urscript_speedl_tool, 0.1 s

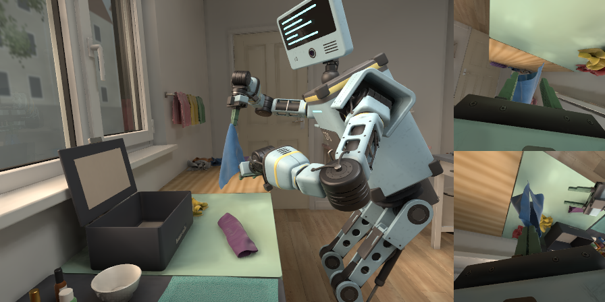R 29 46 1243, -22 96 -15, 47 -3 -88, 2. L 70 254 1063, -24 48 84, -96 0 -27, 46. Base. Camera 389, -1 14 99, 100 5 0

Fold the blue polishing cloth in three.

speedl(in_tool([-0.007, -0.001, 0.007, 0.00, 0.01, 0.72]), a=5) # right
rq_move(255) # right
speedl(in_tool([-0.017, -0.023, 0.005, -0.20, -0.07, -0.13]), a=5) # left
rq_move(149) # left
set_base([0.000, 0.000, 0.00])
